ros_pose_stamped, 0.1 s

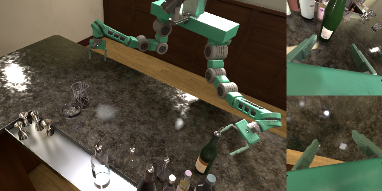R 476 -443 53, 11 1 -99, 70 -72 6, 104. L 544 634 124, 80 -43 -42, -39 -90 18, 104. Base. Camera 1317 754 954, -58 -49 -66, -69 72 7
right_pose: {position: {x: 0.4756, y: -0.4434, z: 0.0534}, orientation: {x: 0.925, y: 0.377, z: 0.051, w: 0.013}}
right_gripper: {position: 0.1040}
left_pose: {position: {x: 0.5436, y: 0.6338, z: 0.1244}, orientation: {x: 0.833, y: -0.121, z: 0.508, w: 0.182}}
left_gripper: {position: 0.1040}
base: {forward: 0.0000, left: 0.0000, turn_left: 0.000}

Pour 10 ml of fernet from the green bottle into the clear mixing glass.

right_pose: {position: {x: 0.4756, y: -0.4438, z: 0.0535}, orientation: {x: 0.925, y: 0.377, z: 0.051, w: 0.014}}
left_pose: {position: {x: 0.5628, y: 0.6482, z: 0.1241}, orientation: {x: 0.793, y: -0.158, z: 0.566, w: 0.159}}
base: {forward: 0.0000, left: 0.0002, turn_left: 0.000}
